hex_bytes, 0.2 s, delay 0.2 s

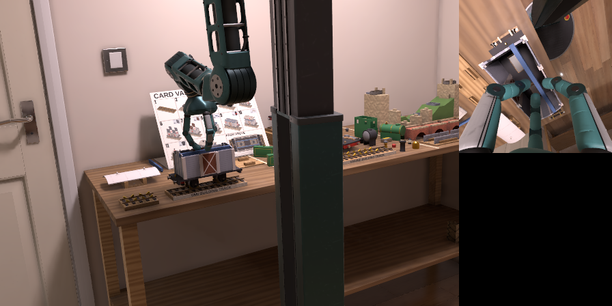R -95 295 1333, 4 99 -11, -56 -7 -82, 23, tips 0 -19 153, 19 11 153, -16 9 152. Base. Camera 436, -2 24 97, 100 7 0

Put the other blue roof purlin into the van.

7FE7FD7ED800800800DB2800800800800800800800800800800800800
